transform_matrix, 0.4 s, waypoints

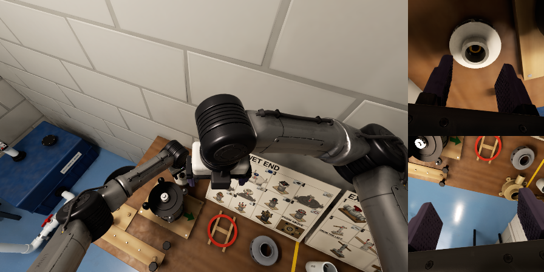R 378 -32 490, 0 0 -100, 0 -100 0, 94. L 559 96 83, -1 0 -100, -57 82 0, 54. Base. Camera 230 -1 876, 54 -1 -84, -2 -100 0
right matrix: 1.000 0.000 0.000 0.378 0.000 -1.000 -0.001 -0.032 0.000 0.001 -1.000 0.490; gripper: 0.094
left matrix: -0.825 -0.565 -0.011 0.559 -0.565 0.825 -0.002 0.096 0.010 0.005 -1.000 0.083; gripper: 0.054
base: 0.000 0.000 0.000

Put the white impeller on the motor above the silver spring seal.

right matrix: 1.000 0.001 0.000 0.378 0.001 -1.000 -0.001 -0.031 0.000 0.001 -1.000 0.490
left matrix: -0.823 -0.569 0.003 0.559 -0.569 0.823 0.003 0.096 -0.004 0.000 -1.000 0.029
